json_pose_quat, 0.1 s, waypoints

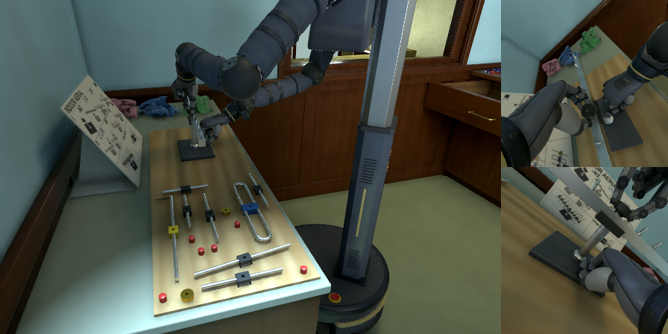R 473 165 791, 26 24 -94, 71 60 35, 0, tips 34 67 99, 20 42 63, 5 40 64, -10 37 58, -22 37 55. L 485 217 945, 0 1 -100, -72 70 1, 22, tips 16 -29 124, 25 -68 125, 5 -64 125, -10 -43 56, -22 -42 51. Base. Camera -166 1140 1298, 37 -80 -46, -91 -42 -1
{"right": {"position": [0.473, 0.165, 0.791], "rotation": [0.068, 0.412, 0.893, 0.167], "gripper": 0.000, "thumb": [0.034, 0.067, 0.099], "index": [0.020, 0.042, 0.063], "middle": [0.005, 0.040, 0.064], "ring": [-0.010, 0.037, 0.058], "little": [-0.022, 0.037, 0.055]}, "left": {"position": [0.485, 0.217, 0.945], "rotation": [0.002, -0.389, 0.921, 0.006], "gripper": 0.022, "thumb": [0.016, -0.029, 0.124], "index": [0.025, -0.068, 0.125], "middle": [0.005, -0.064, 0.125], "ring": [-0.010, -0.043, 0.056], "little": [-0.022, -0.042, 0.051]}, "base": [0.000, 0.000, 0.000]}

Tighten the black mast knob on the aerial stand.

{"right": {"position": [0.473, 0.161, 0.776], "rotation": [0.073, 0.416, 0.893, 0.155], "thumb": [0.033, 0.060, 0.105], "index": [0.020, 0.042, 0.064], "ring": [-0.010, 0.037, 0.059]}, "left": {"position": [0.484, 0.215, 0.944], "rotation": [-0.003, -0.381, 0.925, 0.006], "gripper": 0.024, "thumb": [0.017, -0.027, 0.124], "index": [0.025, -0.070, 0.126], "middle": [0.004, -0.066, 0.125], "ring": [-0.011, -0.043, 0.056], "little": [-0.021, -0.041, 0.052]}}
